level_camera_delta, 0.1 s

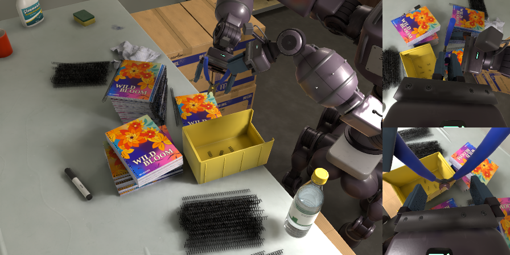R 77 699 856, -29 46 -84, -94 -32 15, 94. L 131 614 831, -83 55 11, 14 2 99, 11. Camera 939, 1 73 69, 100 -1 0

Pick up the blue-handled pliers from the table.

R503480503512504498500 L500499500500500500489
